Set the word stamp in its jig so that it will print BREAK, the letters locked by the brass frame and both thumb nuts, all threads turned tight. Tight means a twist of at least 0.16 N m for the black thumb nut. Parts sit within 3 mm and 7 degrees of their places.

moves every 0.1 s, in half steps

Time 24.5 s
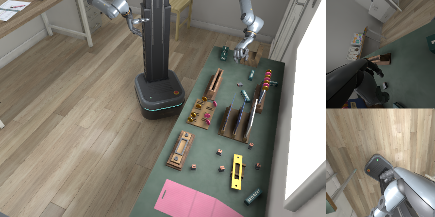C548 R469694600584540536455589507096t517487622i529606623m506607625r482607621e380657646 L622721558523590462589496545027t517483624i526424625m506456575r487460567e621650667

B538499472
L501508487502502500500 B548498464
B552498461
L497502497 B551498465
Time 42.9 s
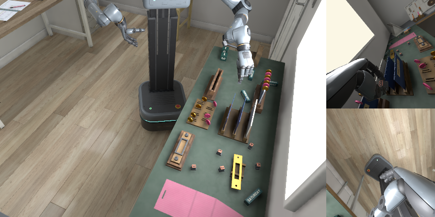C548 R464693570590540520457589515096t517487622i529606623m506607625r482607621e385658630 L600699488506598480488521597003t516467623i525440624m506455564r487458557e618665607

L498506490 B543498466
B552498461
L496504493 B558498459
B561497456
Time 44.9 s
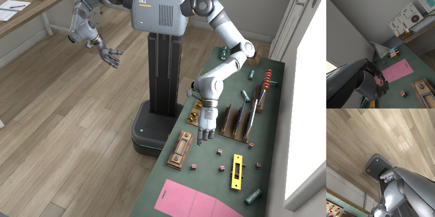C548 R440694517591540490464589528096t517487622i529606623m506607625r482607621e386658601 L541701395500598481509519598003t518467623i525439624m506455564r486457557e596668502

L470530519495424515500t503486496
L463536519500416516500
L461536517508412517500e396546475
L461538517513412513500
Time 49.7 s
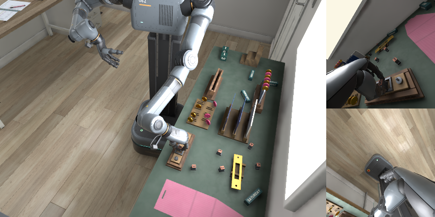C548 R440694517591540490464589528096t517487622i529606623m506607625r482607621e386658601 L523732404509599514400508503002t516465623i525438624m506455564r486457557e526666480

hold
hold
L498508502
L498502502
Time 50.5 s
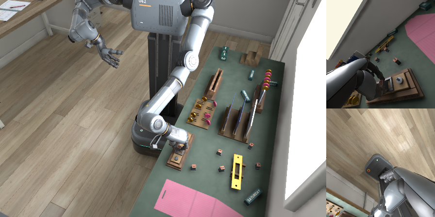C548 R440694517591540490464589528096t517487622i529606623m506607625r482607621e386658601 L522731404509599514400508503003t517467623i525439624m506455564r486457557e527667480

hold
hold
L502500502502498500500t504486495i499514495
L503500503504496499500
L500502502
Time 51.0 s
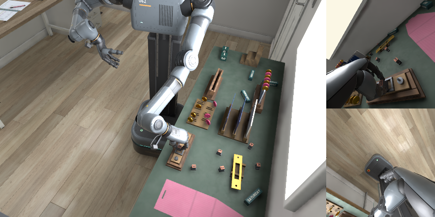C548 R440694517591540490464589528096t517487622i529606623m506607625r482607621e386658601 L523731405509598516400509501003t517467623i525439624m506455564r486457557e527666479

L500506502
L500508502
L500510500
L498512500
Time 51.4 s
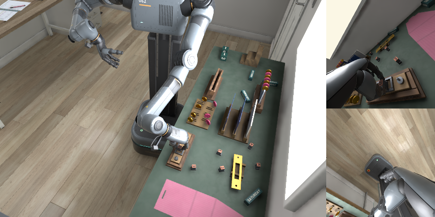C548 R440694517591540490464589528096t517487622i529606623m506607625r482607621e386658601 L523732405509598516400509501003t517466623i525439624m506455564r486457557e525665479

L498514500
L498514498t504488497
L498514498
L498514500
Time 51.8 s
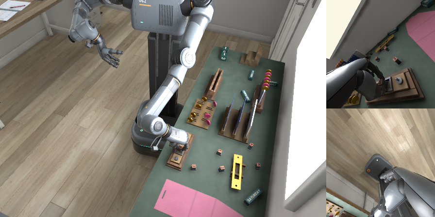C548 R440694517591540490464589528096t517487622i529606623m506607625r482607621e386658601 L523733404509598516400509501001t516464622i525437625m506455564r486457557e523662478

hold
hold
L498508502
L498502502
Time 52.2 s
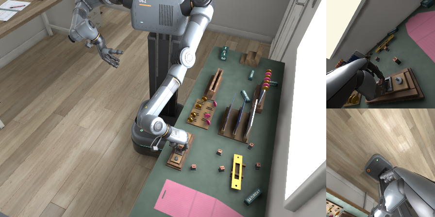C548 R440694517591540490464589528096t517487622i529606623m506607625r482607621e386658601 L523732404509598516400509501001t516464622i525437625m506455564r486457557e523663478

L498496502
L500492500
hold
hold
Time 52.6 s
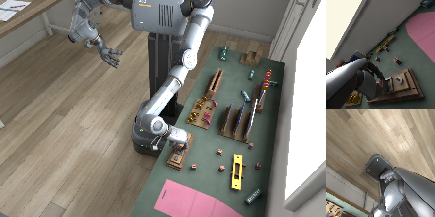C548 R440694517591540490464589528096t517487622i529606623m506607625r482607621e386658601 L522731404509598516400509501003t518467623i525439624m506455564r486457557e525665479

hold
L499498504504498499500
L497500507506498499500
L497502505504498499500
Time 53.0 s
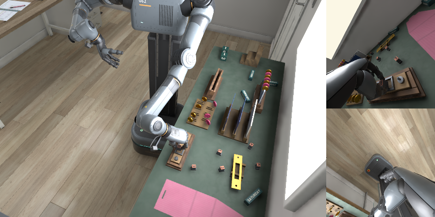C548 R440694517591540490464589528096t517487622i529606623m506607625r482607621e386658601 L522731405509598519400509500003t518467623i525439624m506455564r486457557e523663478

L498504502
L500506502
L500510500
L496514501502502500500e481480496
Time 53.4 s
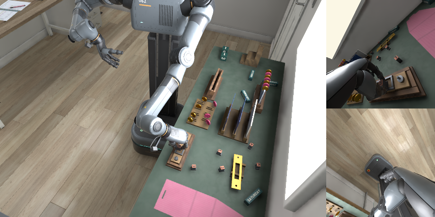C548 R440694517591540490464589528096t517487622i529606623m506607625r482607621e386658601 L522732405509598519400509500003t518466623i525439624m506455564r486457557e521660478

L498514498e485482497
L501512494498498502500e497490497
L499514496498498502500e509498496
L500514500
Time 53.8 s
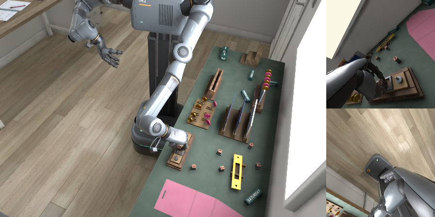C548 R440694517591540490464589528096t517487622i529606623m506607625r482607621e386657601 L522733404509598518400509500002t516465623i525438624m506455564r486457557e520657477

hold
hold
L501506504502500500500e521512495
L502498502e537518493
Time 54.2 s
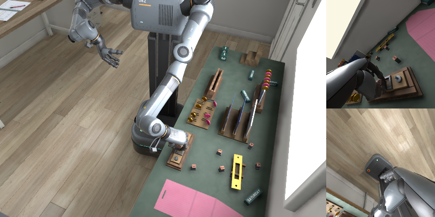C548 R440694517591540490465589528096t517487622i529606623m506607625r482607621e386657601 L522733405509598519400509500002t517466623i525438624m506455564r486457557e522658476

L502492500e537514493
L502488500e529506493
L500490502e516502496
hold
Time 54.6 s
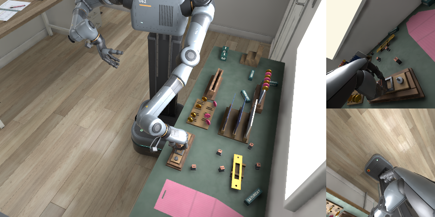C548 R440694517591540490464589528096t517487622i529606623m506607625r482607621e386658601 L522731404509598519400509500003t518467623i525439624m506455564r486457557e528660475

hold
hold
L502502498497504503500
L503502495491510504500
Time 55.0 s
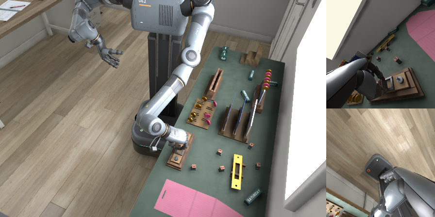C548 R440694517591540490464589528096t517487622i529606623m506607625r482607621e386658601 L522731404509598518400509501003t518467623i525439624m506455564r486457557e530661475

L507500496488512503500
L507500496488510503500
L505502497488510503500
L503502495488510503500
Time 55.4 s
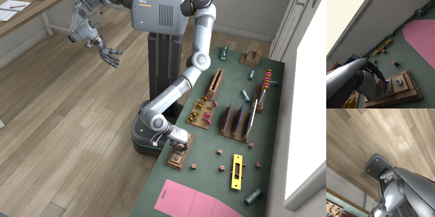C548 R440694517591540490464589528096t517487622i529606623m506607625r482607621e386658601 L523732403508599509401507509003t518467623i525439624m506455564r486457557e541666476

hold
L500500500498502500500t502487496
L500500500
hold
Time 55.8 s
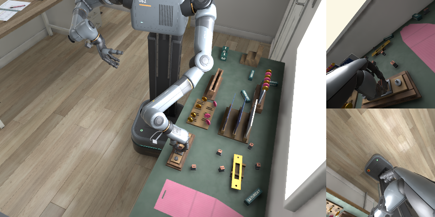C548 R440694517591540490464589528096t517487622i529606623m506607625r482607621e386658601 L523732403508600505401507512003t517467623i525439624m506455564r486457557e544667477

hold
hold
L498502502502502500500
L498504502
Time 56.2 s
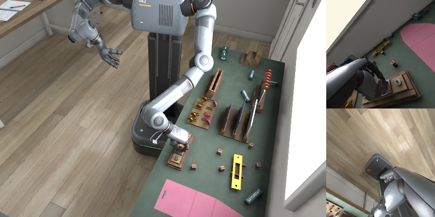C548 R440694517591540490464589528096t517487622i529606623m506607625r482607621e386658601 L523732403508600506401507513003t517467623i525439624m506455564r486457557e544668477

L498504500500500500500
L500506500
L500508500
L500510500
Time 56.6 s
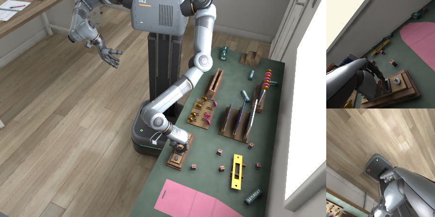C548 R440694517591540490464589528096t517487622i529606623m506607625r482607621e386658601 L523733403508600506401507513003t517467623i525439624m506455564r486457557e543668477

L500508498
L500506498
L500508500
L500508500
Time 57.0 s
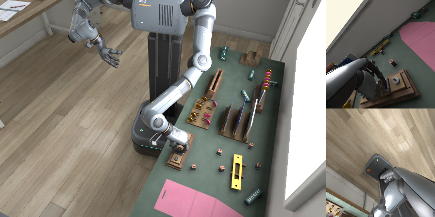C548 R440694517591540490464589528096t517487622i529606623m506607625r482607621e386658601 L523734403508600506401507513002t516466623i525439624m506455564r486457557e542668477

hold
hold
L500504500t502494498i499507498
Lt501500500i500501500
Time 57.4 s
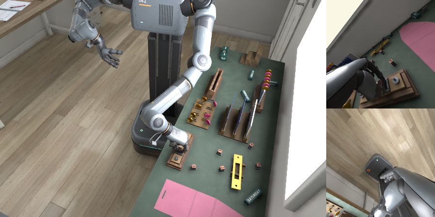C548 R440694517591540490464589528096t517487622i529606623m506607625r482607621e386658601 L523734403508600506401507513002t516466623i525439624m506455564r486457557e542668477

L502502500t500501500i500499500
L500500500t500502500i500499499
L500492500t500503500i500499499
L504478501500502500500t500503500i500498500
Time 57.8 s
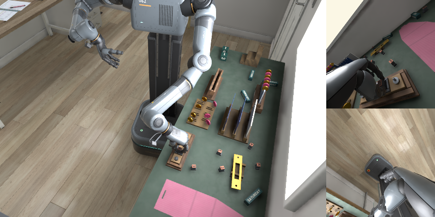C548 R440694517591540490464589528096t517487622i529606623m506607625r482607621e386658601 L523734403508600506401507513006t516468623i525437624m506455564r486457557e542668477

L521464503496510501500t501510500i501491500m500501504r500502504
L536458506491522504500t501513501i501488501m500501507r500502506
L552468513471530507500t501511500i501492500m500501507r500502507e623534546
L563478516451534509500t500506500m500500506r500501505e644536572
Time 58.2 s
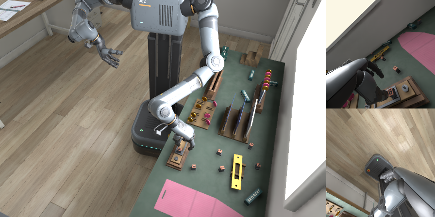C548 R440694517591540490465589528096t517487622i529606623m506607625r482607621e386658601 L529726404505600494404507527022t517480624i526426625m506456570r487459562e561672482

L576484519439542502500i500499500m500500504r500501504
L583486522439548492500m500500503
L585490523463552482500
L584494518488552474500e606434550
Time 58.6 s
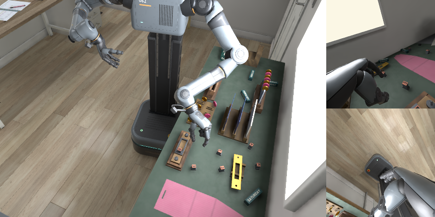C548 R440694517591540490464589528096t517487622i529606623m506607625r482607621e386658601 L546722408501590457420526554025t517482623i526425625m506457574r487460566e593669499

L566498509499538478500
L542500505501522485500
L521500503500510492500
hold
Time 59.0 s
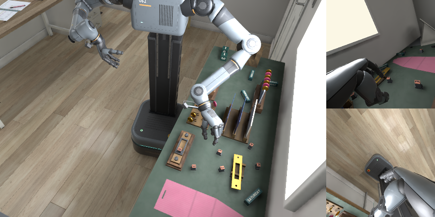C548 R440694517591540490464589528096t517487622i529606623m506607625r482607621e386658601 L557722410503590457436535568025t517482623i526425625m506457574r487460566e603660504

L500500500500500500500
hold
hold
B504500500
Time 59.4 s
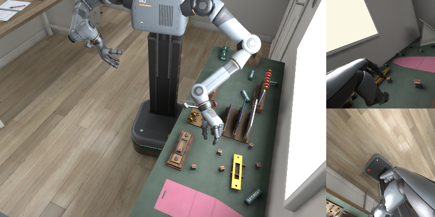C548 R440694517591540490464589528096t517487622i529606623m506607625r482607621e386658601 L557722410503590457436535569025t517482623i526425625m506457574r487460566e603660504

B511500500
B520500500
B528500500
B536500500
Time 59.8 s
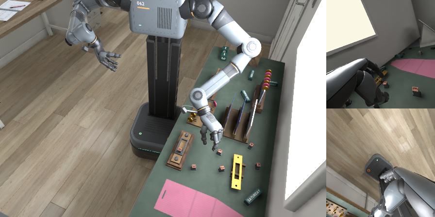C548 R438694507591540489464589528096t517487622i529606623m506607625r482607621e384658593 L555722400503590457436535569025t517482623i526425625m506457574r487460566e601660496

B543500500
B549500500
B555500500
B560500500
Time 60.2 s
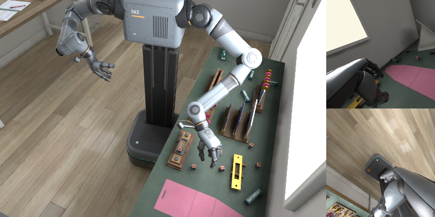C548 R433694485591540489464589528096t517487622i529606623m506607625r482607621e379658573 L550722378503590457436535568025t517482623i526425625m506457574r487460566e597660475

B563500500
B566500499
B568500499
B569500499
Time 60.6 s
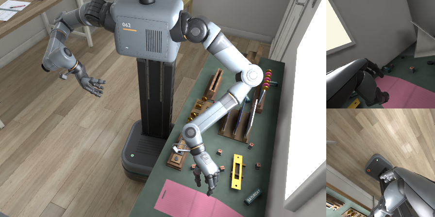C548 R426694456591540489464589528096t517487622i529606623m506607625r482607621e373658544 L543722349503590457436535569025t517482623i526425625m506457574r487460566e590660447

B568500500
B567500500
B564500500
B561500499
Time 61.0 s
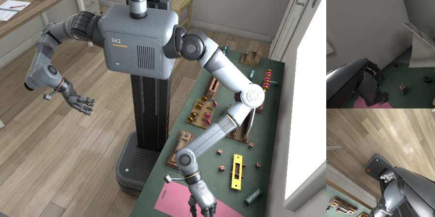C548 R420694427591540489465589529096t517487622i529606623m506607625r482607621e366658515 L536722320503590457436535569025t517482623i526425625m506457574r487460566e584660418

B556500499
B551500500
B545500500
B538500500
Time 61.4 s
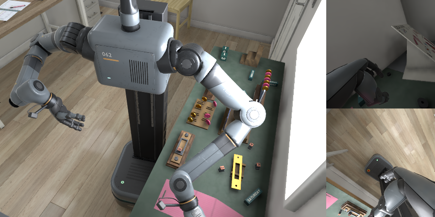C548 R415694406591540489465589529096t517487622i529606623m506607625r482607621e361658493 L531722298503590457437535569025t517482623i526425625m506457574r487460566e579660395

B531500500
B523500500
B514500500
hold
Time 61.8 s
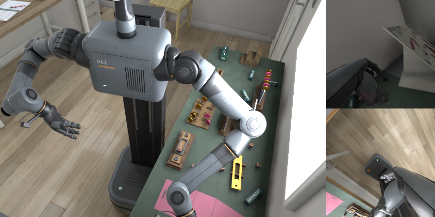C548 R413694397591540489465589529096t517487622i529606623m506607625r482607621e359658482 L529722290503590457437535569025t517482623i526425625m506457574r487460566e576660384

hold
hold
hold
hold
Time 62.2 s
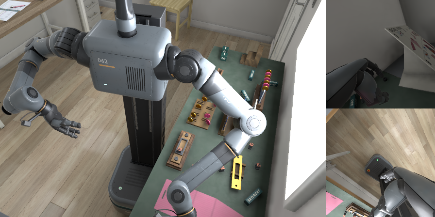C548 R413694398591540489465589528096t517487622i529606623m506607625r482607621e359658482 L529722291503590457436535569025t517482623i526425625m506457574r487460566e576660384

hold
hold
hold
L513500503503506497500
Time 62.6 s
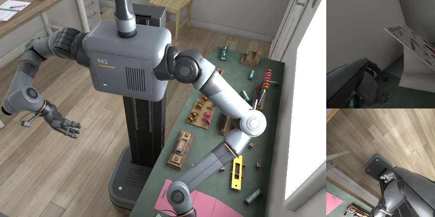C548 R413694398591540489465589528096t517487622i529606623m506607625r482607621e359658482 L530722291503590457437535569025t517482623i526425625m506457574r487460566e576660384

L530502503509516494500
L557506505513532487500
L582510510518544479500
L600516516522554479500e548400530
